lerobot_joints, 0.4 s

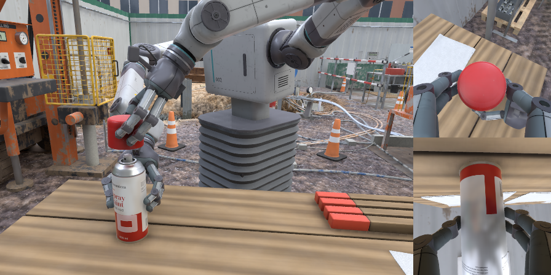R joints 92 -10 -110 47 -126 8 137, 691 295 77, 57 71 -42, -78 63 0, 57, tips 0 -36 145, 12 39 146, -12 37 147. L joints -34 129 31 95 -73 31 -77, 691 295 230, 62 -19 -76, -29 -96 0, 57, tips 0 37 145, 12 -35 146, -12 -38 146. Torso joints 223. Camera 899 763 371, -63 -72 -30, -76 65 2
{"right_j1.pos": 91.6, "right_j2.pos": -10.3, "right_j3.pos": -110.3, "right_j4.pos": 47.5, "right_j5.pos": -126.4, "right_j6.pos": 8.4, "right_j7.pos": 136.7, "right_grip.pos": 45, "right_thumb_x.pos": 0.0, "right_thumb_y.pos": -36.3, "right_thumb_z.pos": 144.8, "right_index_x.pos": 11.5, "right_index_y.pos": 39.0, "right_index_z.pos": 146.4, "right_middle_x.pos": -11.5, "right_middle_y.pos": 37.1, "right_middle_z.pos": 146.6, "left_j1.pos": -34.4, "left_j2.pos": 128.6, "left_j3.pos": 30.8, "left_j4.pos": 95.0, "left_j5.pos": -72.7, "left_j6.pos": 30.5, "left_j7.pos": -76.5, "left_grip.pos": 45, "left_thumb_x.pos": 0.0, "left_thumb_y.pos": 37.3, "left_thumb_z.pos": 144.8, "left_index_x.pos": 11.5, "left_index_y.pos": -35.4, "left_index_z.pos": 146.4, "left_middle_x.pos": -11.5, "left_middle_y.pos": -37.9, "left_middle_z.pos": 146.3, "t1.pos": 223.0}

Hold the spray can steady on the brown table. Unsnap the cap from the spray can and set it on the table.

{"right_j1.pos": 91.1, "right_j2.pos": -9.6, "right_j3.pos": -108.6, "right_j4.pos": 48.5, "right_j5.pos": -128.1, "right_j6.pos": 9.3, "right_j7.pos": 136.6, "right_grip.pos": 34, "right_thumb_x.pos": 0.0, "right_thumb_y.pos": 5.1, "right_thumb_z.pos": 128.1, "right_index_x.pos": 11.5, "right_index_y.pos": 3.9, "right_index_z.pos": 137.4, "right_middle_x.pos": -11.5, "right_middle_y.pos": 1.0, "right_middle_z.pos": 135.6, "left_j1.pos": -34.3, "left_j2.pos": 128.8, "left_j3.pos": 30.8, "left_j4.pos": 95.0, "left_j5.pos": -72.8, "left_j6.pos": 30.6, "left_j7.pos": -76.3, "left_grip.pos": 33, "left_thumb_x.pos": 0.0, "left_thumb_y.pos": -4.1, "left_thumb_z.pos": 129.0, "left_index_x.pos": 11.5, "left_index_y.pos": -0.5, "left_index_z.pos": 135.5, "left_middle_x.pos": -11.5, "left_middle_y.pos": -3.9, "left_middle_z.pos": 137.3, "t1.pos": 223.0}
